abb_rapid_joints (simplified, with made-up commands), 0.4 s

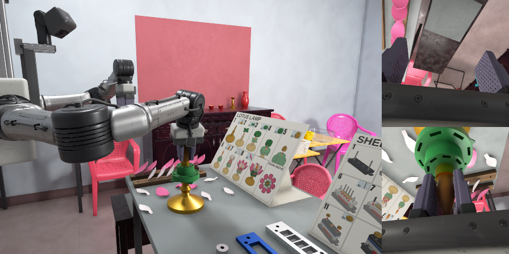R joints 91 76 -85 99 101 -88 -50, 480 -457 954, 6 21 -98, -95 30 0, 24. L joints 92 10 -64 98 96 -115 89, 448 -18 1077, 0 0 -100, 0 100 0, 94. Torso joints 225. Base. Camera 66 -1083 1178, 56 81 -17, 82 -57 0
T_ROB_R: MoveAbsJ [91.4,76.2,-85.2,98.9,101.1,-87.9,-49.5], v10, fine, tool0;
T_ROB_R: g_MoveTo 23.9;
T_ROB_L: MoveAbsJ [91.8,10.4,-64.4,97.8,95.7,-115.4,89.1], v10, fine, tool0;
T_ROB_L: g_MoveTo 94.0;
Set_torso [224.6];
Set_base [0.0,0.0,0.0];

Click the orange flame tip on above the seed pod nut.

T_ROB_R: MoveAbsJ [91.4,76.2,-85.3,98.9,101.1,-87.8,-49.6], v10, fine, tool0;
T_ROB_R: g_MoveTo 38.3;
T_ROB_L: MoveAbsJ [91.7,10.4,-64.4,97.9,95.7,-115.4,89.2], v10, fine, tool0;
